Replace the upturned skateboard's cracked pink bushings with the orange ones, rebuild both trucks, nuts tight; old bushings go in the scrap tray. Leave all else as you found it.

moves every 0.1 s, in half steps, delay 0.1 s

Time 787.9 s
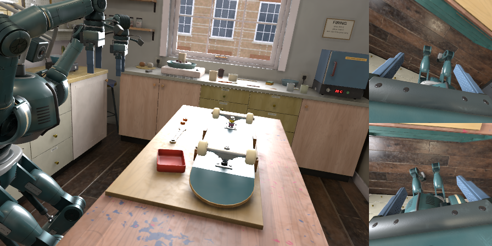C519 R423541493501600501508500400110e385514435 L430553562501600500508500400110e373518608

hold
R500496500 L500496500
R500488500e500488500 L500488500e500488500
R500476500e500474500 L500476500e500474500
R500464500e500462500 L500464500e500462500
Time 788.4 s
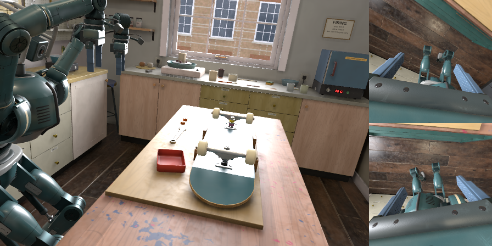C519 R423539493501600501508500400110e385513435 L430551562501600500508500400110e373517608

R500454500e500458502 L500454500e500458498
R500448500e502456504 L500448500e500456498
R500450500e502456502 L500450500e500456498
R500456500e500456500 L500456500e500456500
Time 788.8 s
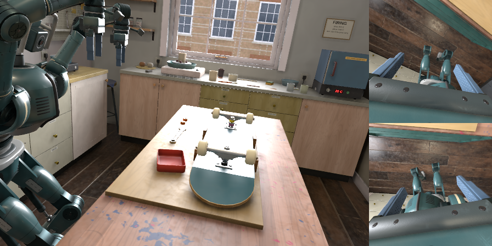C519 R423529493501600501508501400110e385505436 L430541562501600500508500400110e373509607

R500458500e500456500 L500458500e500458500
R500458500e500458500 L500458500e500458500
R500458500e500458500 L500456500e500458500
R500460500e500458500 L500460500e500458500
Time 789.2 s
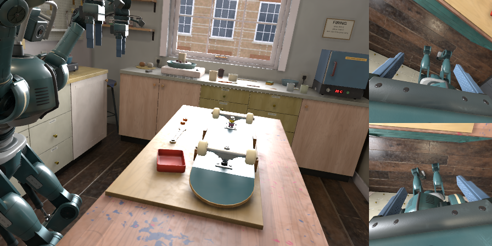C519 R423519493501600501508500400110e385496436 L430532562501600500508500400110e373499607

R500460500e500458500 L500460500e500458500
R500460500e500458500 L500460500e500458500
R500456500e500458500 L500456500e500458500
R500458500e500458500 L500460500e500458500
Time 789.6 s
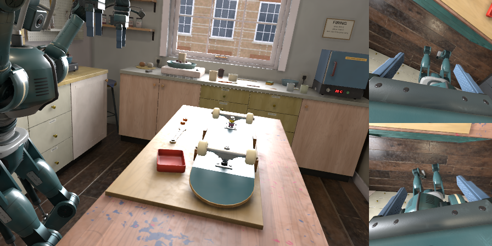C519 R423511493501600501508500400110e385487436 L430523562501600500508500400110e373490607

R500458500e500458500 L500460500e500458500
R500460500e500458498 L500460500e500458500
R500460500e500458498 L500458500e500458502
R500466500e500458496 L500466500e500460504
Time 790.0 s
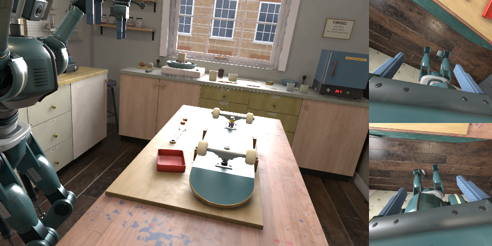C519 R423503493501600501508500400110e385478436 L430516562501600500508500400110e373481607

R500476500e501466494 L500476500e500466504
Re500482496
hold
hold
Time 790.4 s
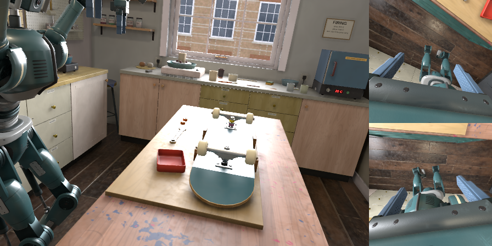C519 R423498493501600501508500400110e385471435 L430510562501600500508500400110e373475608

hold
hold
B501500498
R500498500 L500498500 B505500491
B511500479
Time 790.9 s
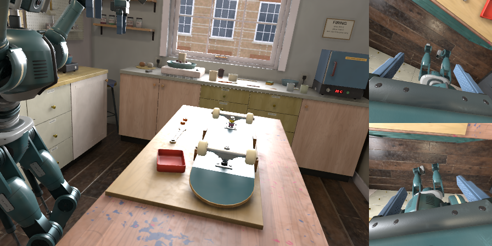C519 R423498493501600501508500400110e385471435 L430510562501600500508500400110e373475608

B517499467
B523498455
B529498445
B533498436
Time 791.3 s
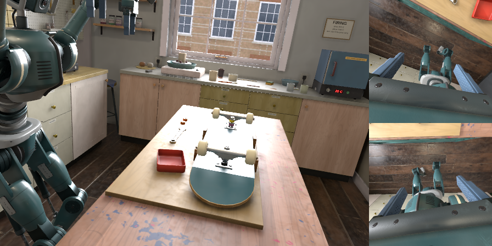C519 R428497484501600500497500400110e384471431 L442510551501600500497500400110e388475604

B536497429
B539497425
B541497422
B541496421
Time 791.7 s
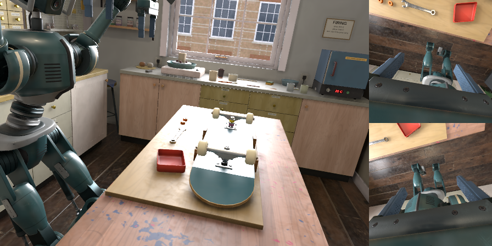C519 R435497465501600500476501403110e381471423 L464510528501600500476500403110e420475592

B539496423
B537497427
B534497433
B531497440
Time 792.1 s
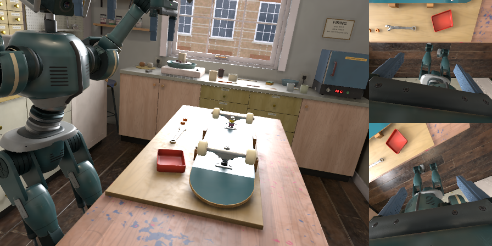C519 R438497443501600500455501411110e376471414 L480510498501600500455500411110e452475570

B526498449
B521499460
B514500472
B508500484
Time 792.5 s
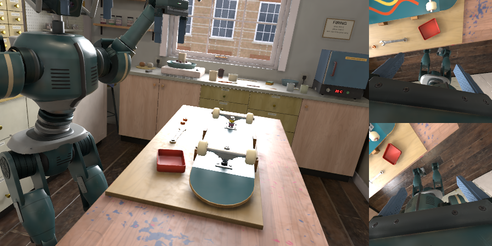C519 R438498430501600500443501418110e372471409 L487510478501600500443500418110e471475551

hold
hold
hold
hold
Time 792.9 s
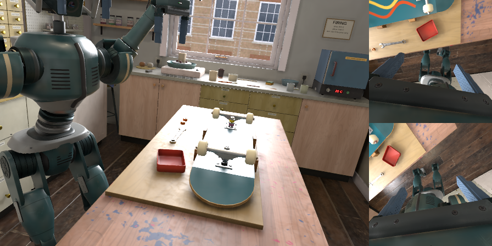C519 R437497428501600500441501419110e371471408 L487510476501600499442500419110e474475548

hold
L510512497500498500460e514510500
L525526497500496500460e530522498
L545546495500492500460
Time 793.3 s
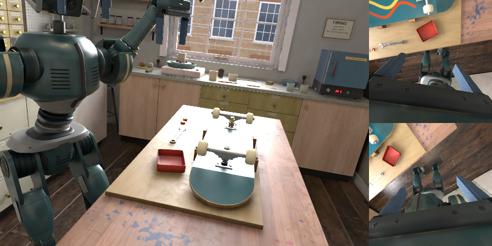C519 R437497428501600500441501419110e371471409 L488511476501600499442500418106e475475548

L559562493500490500460
L567574492500488500460
L572578490500486500460
L574578489500486500460e528528483
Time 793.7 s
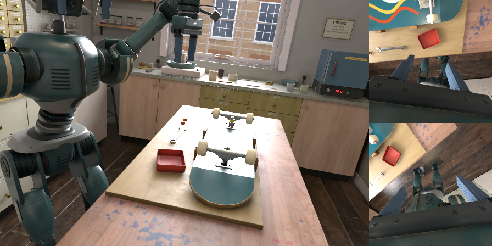C519 R437497428501600500441501419110e371471408 L501525474501600499449500414065e483482547

L574578489500486500465e534536482
L574578491500486500500e541546481
L574578491500486500500e541550481
L574578491500488498500e539554478
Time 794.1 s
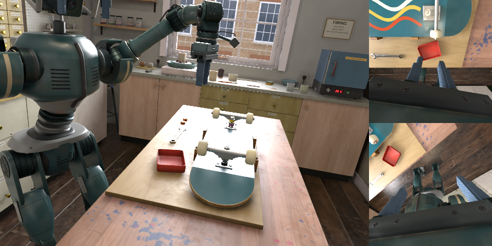C519 R437497428501600500441501419110e371471409 L517542472500600500458500409029e490490543

L572578488500488498500e535554476
L572580490500486500500e528550471
L572580490500486500500e522546466
L563586491500486498500e524554471
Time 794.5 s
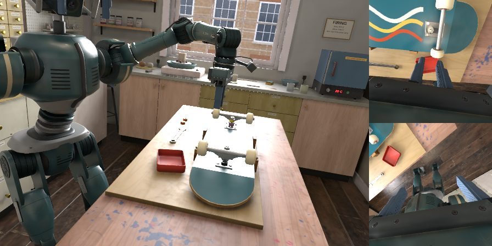C519 R437497428501600500441501419110e371471409 L533559470500600500467500405026e498501538

L553590492500486498500e525560477
L537594494500488500500
L523590497500490500500
L510570499500492500500
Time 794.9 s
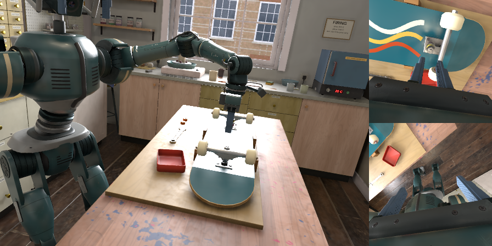C519 R437497428501600500441500419110e371471408 L542575469500600500476500403026e503513532

L504546500
L500522500
L498508500
hold
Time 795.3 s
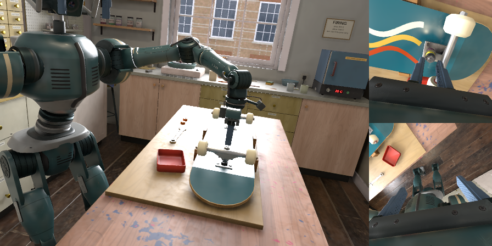C519 R437497428501600500441500419110e371471408 L544587469499600501479500402026e504518531

hold
L500512500
L500524502498498498500
L500526502
